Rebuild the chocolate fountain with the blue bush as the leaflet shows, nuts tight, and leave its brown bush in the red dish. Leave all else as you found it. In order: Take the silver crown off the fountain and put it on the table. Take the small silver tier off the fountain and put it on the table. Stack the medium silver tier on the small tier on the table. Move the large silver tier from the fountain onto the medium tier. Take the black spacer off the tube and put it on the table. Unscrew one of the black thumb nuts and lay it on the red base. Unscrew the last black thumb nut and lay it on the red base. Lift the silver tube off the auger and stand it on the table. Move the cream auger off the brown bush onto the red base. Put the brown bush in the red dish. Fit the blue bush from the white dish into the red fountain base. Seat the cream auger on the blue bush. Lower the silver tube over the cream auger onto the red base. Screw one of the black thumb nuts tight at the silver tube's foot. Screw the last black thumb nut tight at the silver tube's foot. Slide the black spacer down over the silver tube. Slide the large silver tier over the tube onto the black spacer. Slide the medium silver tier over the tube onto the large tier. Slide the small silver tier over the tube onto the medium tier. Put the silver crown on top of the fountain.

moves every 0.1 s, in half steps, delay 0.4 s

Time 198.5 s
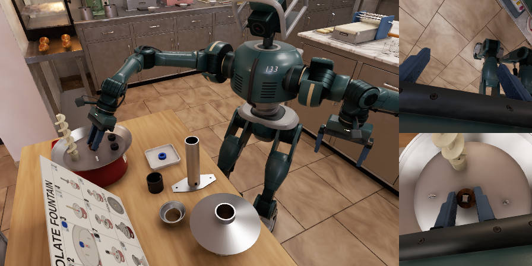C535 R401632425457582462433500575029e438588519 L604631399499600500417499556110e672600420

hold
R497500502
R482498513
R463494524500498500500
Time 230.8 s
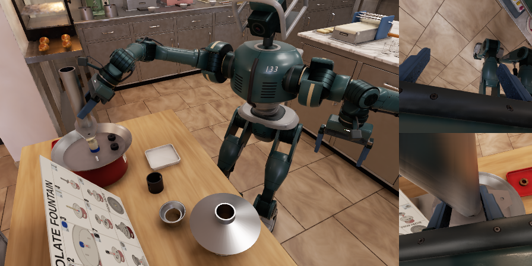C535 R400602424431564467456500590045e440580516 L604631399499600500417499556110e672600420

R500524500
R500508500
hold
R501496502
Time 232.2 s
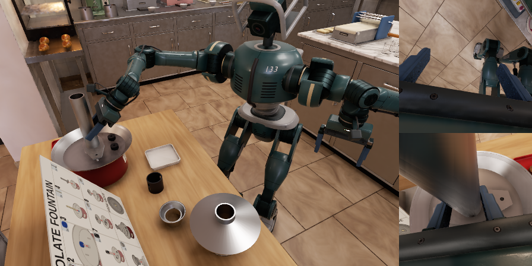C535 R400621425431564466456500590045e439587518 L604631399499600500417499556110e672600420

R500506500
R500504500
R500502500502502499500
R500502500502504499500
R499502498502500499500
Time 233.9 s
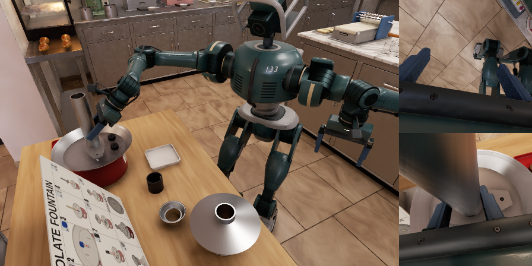C535 R401621425431564466457501590045e438588518 L604631399499600500417499556110e672600420

R499504498501502502500
hold
hold
R499502498
hold
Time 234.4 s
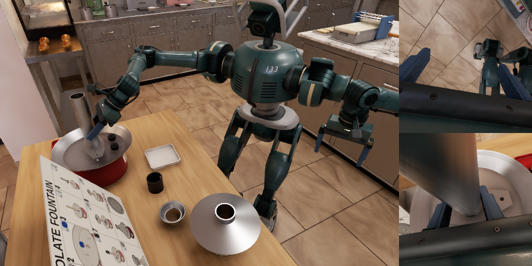C535 R400621425432564465456501590045e438588519 L604631399499600500417499556110e672600420

R496500498503502500500
R496500498503504500500
R498500497503500500500
R502500496501496502500
R503500498501498502500
R504500499501500502500
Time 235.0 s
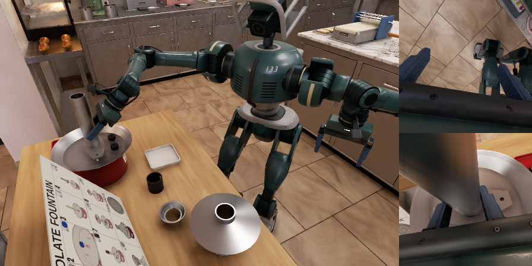C535 R400621425431564466456501590045e438588518 L604631399499600500417499556110e672600420

R506500501501496502500
R504500502
R502500503
R501500504502500499500
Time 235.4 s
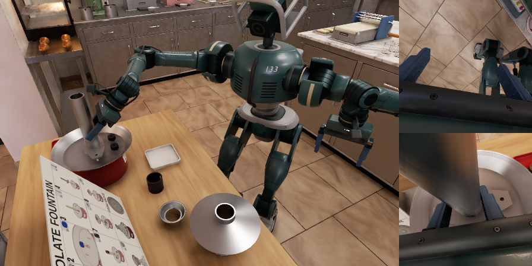C535 R400621425431564467458501591045e439588518 L604631399499600500417499556110e672600420

R498500504502498499500
R497500502502494499500
R500498497
R503496498501498502500
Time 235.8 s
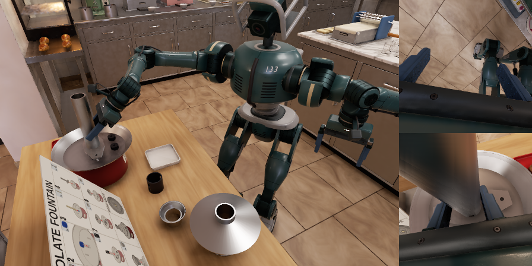C535 R400621425430563467457500590045e438588518 L604631399499600500417499556110e672600420

hold
R503496498500498500500
R502496499
hold
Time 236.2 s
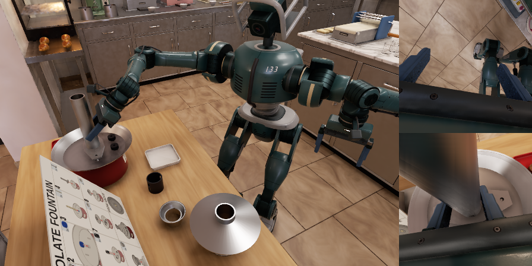C535 R400622425431564467457500590045e438588518 L604631399499600500417499556110e672600420

hold
hold
R502498499
R500502500
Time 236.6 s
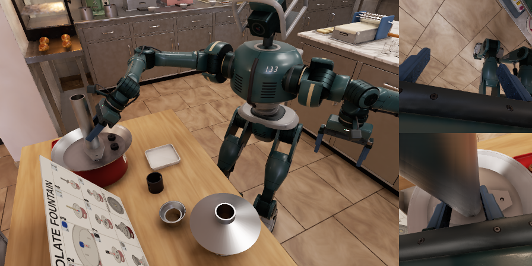C535 R400622425431565467457500590045e439588518 L603631399499600500417499556110e672600420

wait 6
R498500501
hold
hold
hold
R500504500
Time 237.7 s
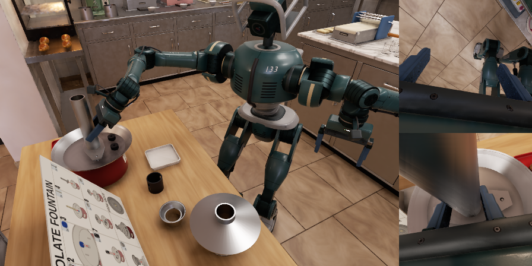C535 R400622425431565467457500590045e438588518 L604631399499600500417499556110e672600420

R500512500e500500503
R500518500e500500503
R500514500
R500508500
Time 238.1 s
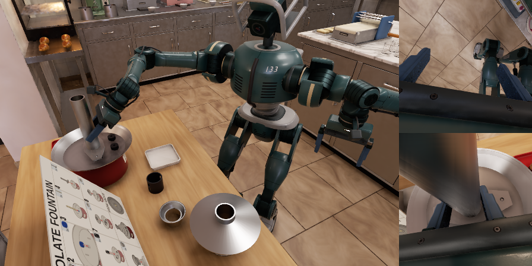C535 R400623425431565467457500590045e438588518 L604631399499600500417499556110e672600420

hold
hold
hold
R500502500500498500527
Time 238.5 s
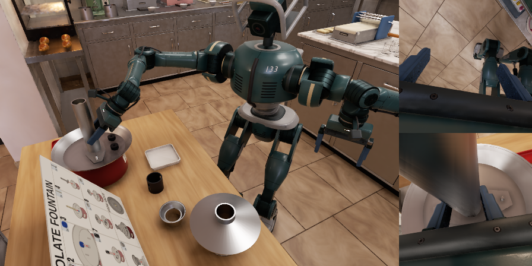C535 R400626425431564467457500590045e438589518 L604631399499600500417499556110e672600420

hold
hold
hold
hold
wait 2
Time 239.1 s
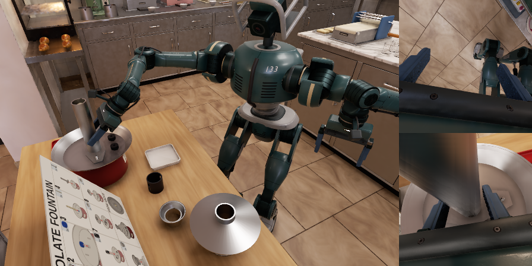C535 R400626425431565467456500590059e438589518 L604631399499600500417499556110e672600420

hold
R511490505
R520480511
R527482518500496500500
R530492525500490497488
R535502539504484495500
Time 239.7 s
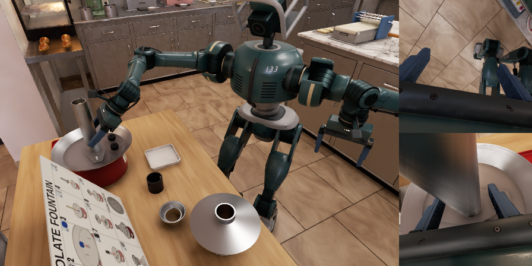C535 R400626425431565466456500590072e438589518 L604631399499600500417499556110e672600420

R539508548504480492476
R540516550504478492500
R539522548504478495492
R533522543504480495500
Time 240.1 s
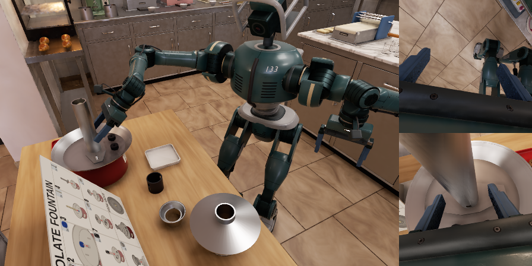C535 R405623429433565464453500588072e438588523 L604631399499600500417499556110e672600420

R526518533504486495500
R516510518502492496500
hold
hold
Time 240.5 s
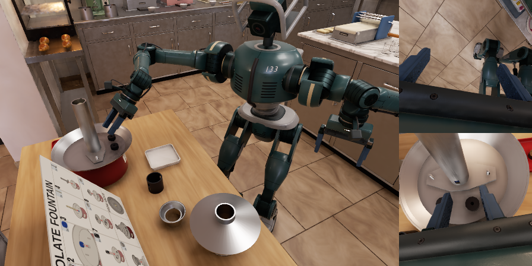C535 R414626439442569456440500580046e438590537 L604631399499600500417499556110e672600420

hold
hold
R489516491
R477530482e497500482
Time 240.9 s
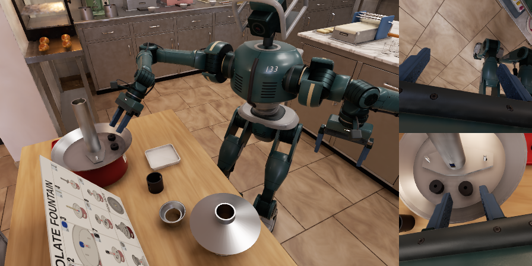C535 R417628443447571453434500576046e438592543 L604631399499600500417499556110e672600420

R474536477
R478528479
R487518489
hold
hold
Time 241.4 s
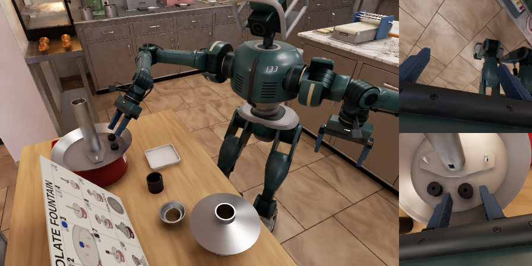C535 R415632442447571454435500576046e438592542 L604631399499600500417499556110e672600420

R500500500500500500491
R500500500
hold
hold
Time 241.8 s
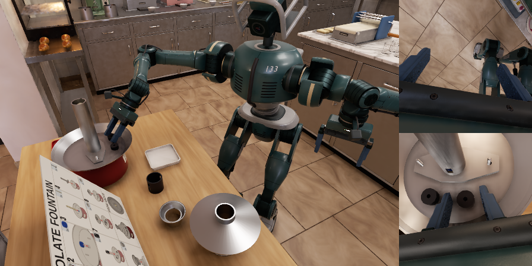C535 R412636439447571454435500576046e438593539 L604631399499600500417499556110e672600420

R500498500500500500487
hold
R500500500
hold
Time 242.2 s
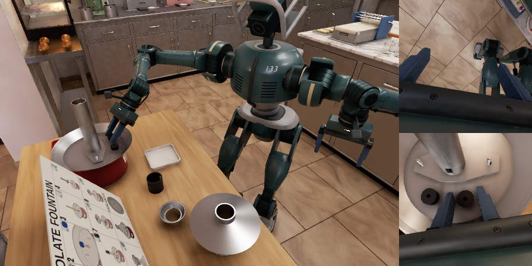C535 R412636439447571454435500576037e438593539 L604631399499600500417499556110e672600420

hold
hold
R491488501
R480476502
R459470507
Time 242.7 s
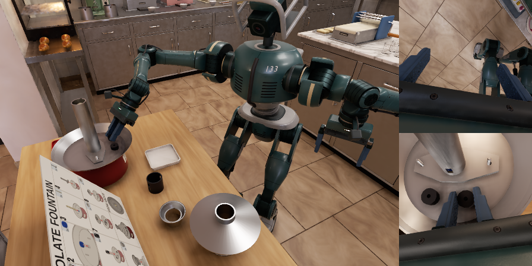C535 R412636439447571454435500576026e438593539 L604631399499600500417499556110e672600420

R441472510
R432476504
R434482493
R453496489
R475506493
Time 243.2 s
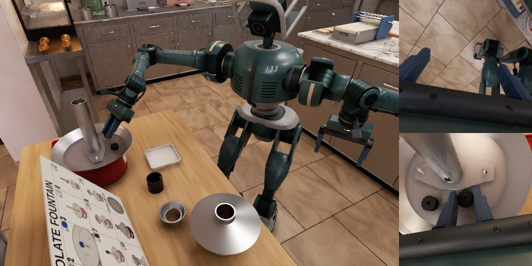C535 R407632440447571454435500576026e438592540 L604631399499600500417499556110e672600420

R492506499
hold
hold
R502506499
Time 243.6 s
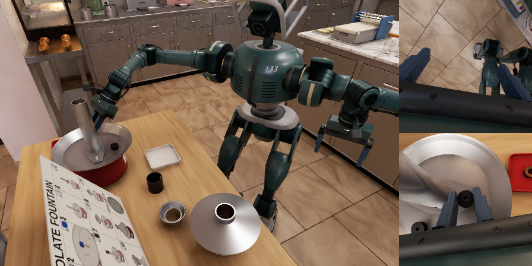C535 R395628439447571454434500576026e438592538 L604631399499600500417499556110e672600420

R502512499
R502516499
R502516499
R500516500
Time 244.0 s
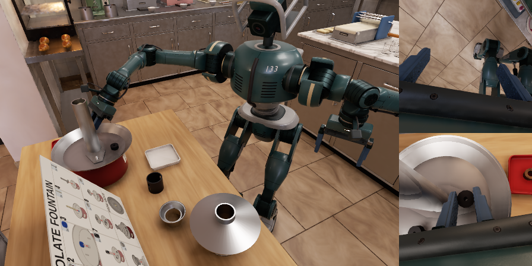C535 R393629439447571454434500576026e437592538 L604631399499600500417499556110e672600420

R500514500
R500508500e501492502
Re501492502
L500500500
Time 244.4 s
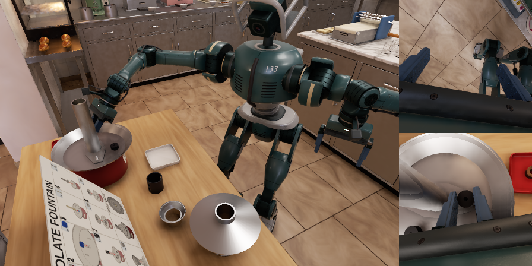C535 R393631439447571454434500576026e437593538 L604631399499600500417499556110e672600420

hold
R502502499500500500504
hold
hold
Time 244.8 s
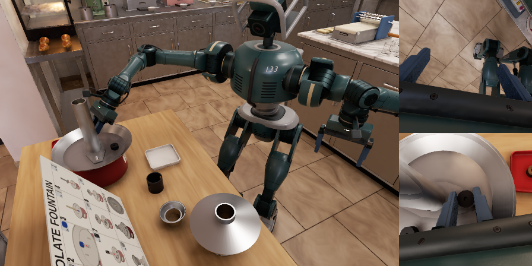C535 R393633439447571454435500576026e437592538 L604631399499600500417499556110e672600420

R500502497500498500500
R504502499500496500500
R518502512500494500500
R527502525500494500500
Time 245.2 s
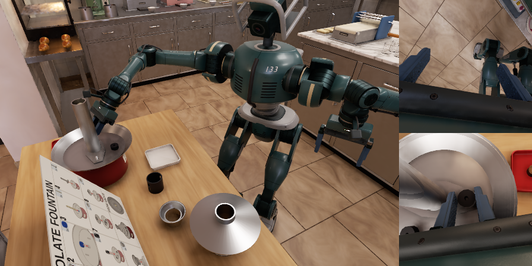C535 R394634439447571454434500576030e437592538 L604631399499600500417499556110e672600420

R519500526500494500500
R495498513500496500500
R461500479500496500500
R441502448500496500500
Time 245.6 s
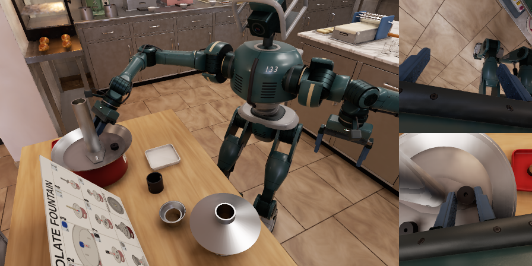C535 R395634440448571452432500574030e438593539 L603631399499600500417499556110e672600420

R456502452500496500500
R495500479500496500500
R538498522500496500500
R558498557500496500500
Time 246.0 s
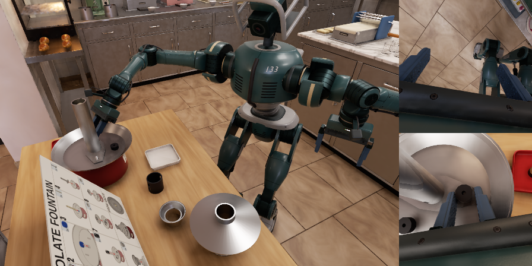C535 R393634439450571450429500571030e438593541 L604631399499600500417499556110e672600420

R541498552498494501500
R505498524
R461502476502496499500e495492469
R443502440502494499500e491486433
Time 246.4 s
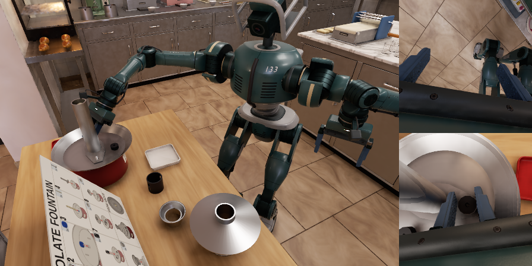C535 R394635438452571449427500569030e437593537 L603631399499600500417499556110e672600420

R457502447500496500500
R497502478500496500500
R537498525500496500500
R554496559498496501500
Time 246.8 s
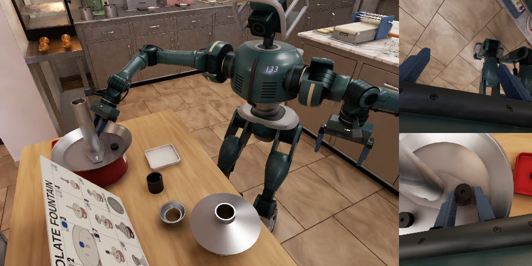C535 R393634439454571447424500565030e438594543 L604630400499600500417499556110e672600420

R538496554498494501500
R503498525500494500500
R464502474502496499500
R446504438502496499500
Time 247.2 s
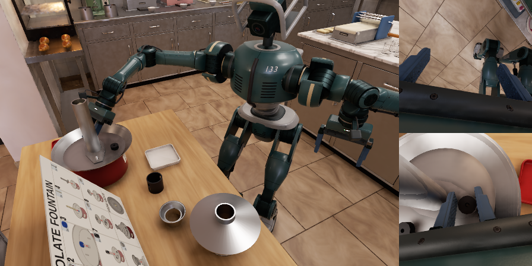C535 R394635438455571446423500563030e437593538 L603631399499600500417499556110e672600420

R462502443500496500500
R498502477500496500500
R537498528500496500500
R551496565500496500500
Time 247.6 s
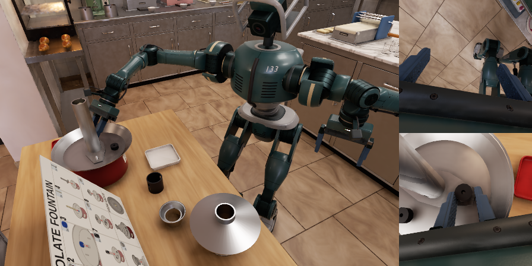C535 R394634439458571443420500560030e438594544 L604631400499600500417499556110e672600420

R533498557500494500500
R499498523500494500500
R465502471500496500500e493490463
R451504434499496498500
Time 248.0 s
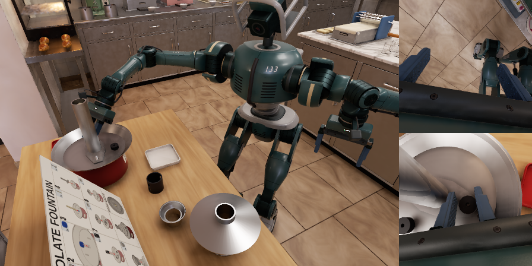C535 R394634438459571443418499558030e437594539 L603631399499600500417499556110e672600420

R466506441500496500500
R499504474500496500500
R534498530501496502500
R546496568501496502500
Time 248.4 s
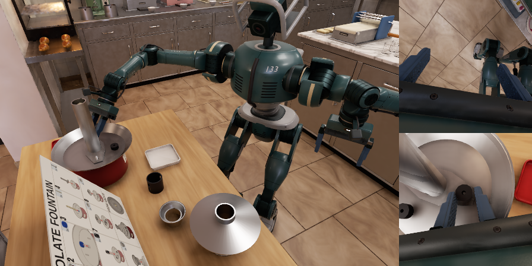C535 R394634439462571440416500554030e438594545 L604631400499600500417499556110e672600420

R528498561500496500500
R499498526499494498500
R472502478
R463504445500496500500
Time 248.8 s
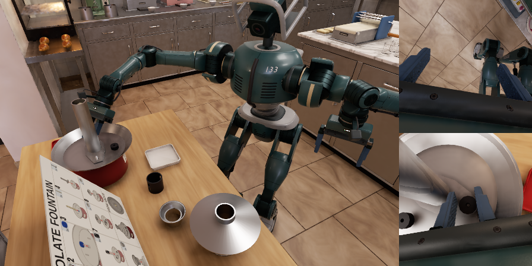C535 R393634436463571440414500552030e438594540 L603631399499600500417499556110e672601420

R475506454501496502500
R499504481500496500500
R523502523500496500500
R531498551500496500500
